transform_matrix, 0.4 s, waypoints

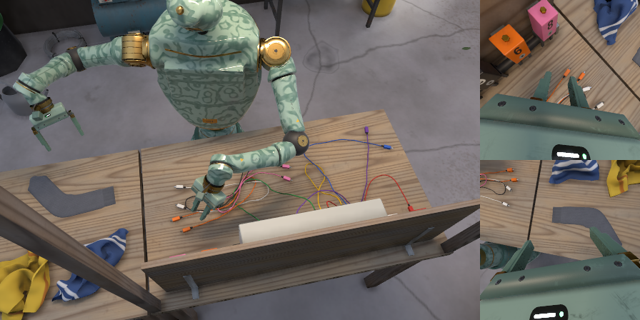R 341 -491 264, 42 30 -86, 58 -82 0, 110. L 553 3 168, 43 -39 -82, -66 -75 1, 34. Base. Camera 988 181 1320, -49 -4 -87, -6 100 -1
right matrix: 0.700 0.578 0.419 0.341 0.496 -0.816 0.297 -0.491 0.514 0.000 -0.858 0.264; gripper: 0.110
left matrix: 0.621 -0.657 0.426 0.553 -0.533 -0.753 -0.385 0.003 0.574 0.012 -0.819 0.168; gripper: 0.034
base: 0.000 0.000 0.000

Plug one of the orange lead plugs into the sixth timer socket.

right matrix: 0.700 0.578 0.419 0.341 0.496 -0.816 0.298 -0.491 0.514 -0.001 -0.858 0.264
left matrix: 0.404 -0.870 0.283 0.570 -0.705 -0.493 -0.509 -0.053 0.583 0.006 -0.813 0.087
